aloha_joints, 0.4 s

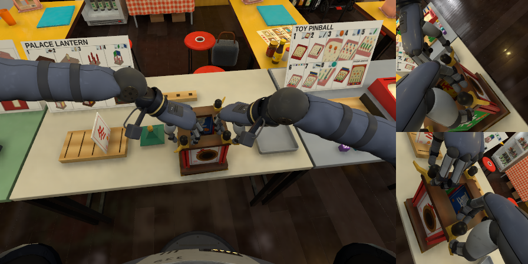R joints 55 49 -68 128 53 -66 29, 431 -90 217, -1 0 -100, 69 72 0, 37, tips 15 21 124, 23 73 125, 6 73 125, -10 41 65, -21 39 59. L joints 94 41 -110 116 98 -38 -22, 414 40 219, 1 1 -100, -1 100 1, 37, tips 15 -21 124, 24 -73 125, 6 -73 125, -10 -41 65, -22 -39 59. Torso joints 793. Base. Head 0 56. Camera 121 -1 693, 56 0 -83, 0 -100 0
[1.639, 0.709, -1.915, 2.020, 1.718, -0.664, -0.386, 0.39, 0.015, -0.021, 0.124, 0.024, -0.073, 0.125, 0.006, -0.073, 0.125, -0.010, -0.041, 0.065, -0.022, -0.039, 0.059, 0.963, 0.862, -1.182, 2.239, 0.920, -1.155, 0.502, 0.38, 0.015, 0.021, 0.124, 0.023, 0.073, 0.125, 0.006, 0.073, 0.125, -0.010, 0.041, 0.065, -0.021, 0.039, 0.059, 0.793, 0.000, 0.000, 0.000, -0.002, 0.978]

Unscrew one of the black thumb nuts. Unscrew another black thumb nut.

[1.418, 0.567, -1.621, 1.731, 2.029, -1.205, -1.249, 0.33, 0.015, -0.024, 0.124, 0.024, -0.072, 0.125, 0.006, -0.071, 0.125, -0.010, -0.041, 0.066, -0.021, -0.039, 0.060, 0.876, 0.646, -1.166, 2.314, 0.487, -1.714, 1.238, 0.38, 0.015, 0.023, 0.124, 0.023, 0.072, 0.125, 0.007, 0.072, 0.125, -0.010, 0.040, 0.066, -0.021, 0.039, 0.059, 0.795, 0.000, 0.000, 0.000, -0.002, 0.978]
